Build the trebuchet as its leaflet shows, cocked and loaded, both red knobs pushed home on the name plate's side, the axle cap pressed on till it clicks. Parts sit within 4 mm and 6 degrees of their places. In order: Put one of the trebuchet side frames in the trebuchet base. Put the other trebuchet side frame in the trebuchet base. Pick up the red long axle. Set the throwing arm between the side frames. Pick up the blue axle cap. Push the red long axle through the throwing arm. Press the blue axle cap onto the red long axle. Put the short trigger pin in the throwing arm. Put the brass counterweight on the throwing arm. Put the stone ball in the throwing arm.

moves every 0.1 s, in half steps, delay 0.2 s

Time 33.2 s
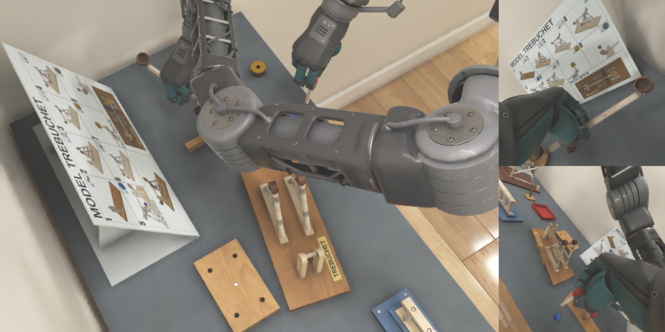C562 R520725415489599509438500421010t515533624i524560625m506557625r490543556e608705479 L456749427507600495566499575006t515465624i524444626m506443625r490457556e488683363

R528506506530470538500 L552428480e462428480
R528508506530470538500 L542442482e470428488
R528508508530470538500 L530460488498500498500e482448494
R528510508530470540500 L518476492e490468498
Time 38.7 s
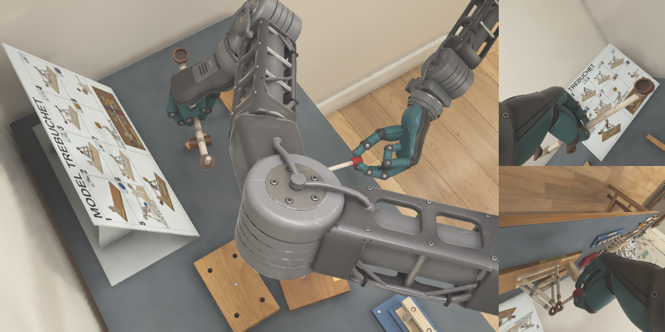C562 R541739379405501469527550418010t515534624i524560625m506557625r490543556e633693478 L467705385486598488597516520006t515465624i523444626m506444625r490457556e503636308

L516494500494556508500
L518494500494558508500
L520496498494558508500e504482444
L520496498496558508500
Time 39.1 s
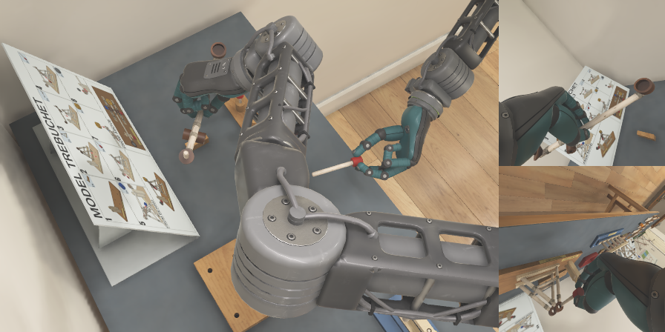C562 R541739379405501469527550418010t515534624i524560625m506557625r490543556e633693478 L470703386475597492595523477006t515465624i523444626m506444625r490457556e502633297

L518494498496558508500
Rt502510497 L518496498494558506500
L516496498494558508500e510490448
L516496498496558508500e512486454
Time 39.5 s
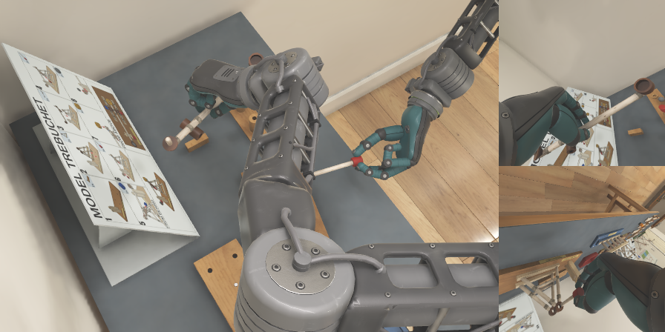C562 R541739379405501469527550418010t515534624i524560625m506557625r490543556e633693478 L474702386467594501574527439006t515465624i523444626m506444625r490457556e503631285

L518494498496558508500e514480460
L516494498494558506500
L516494498494558506500
L516494498494558508500e518446502
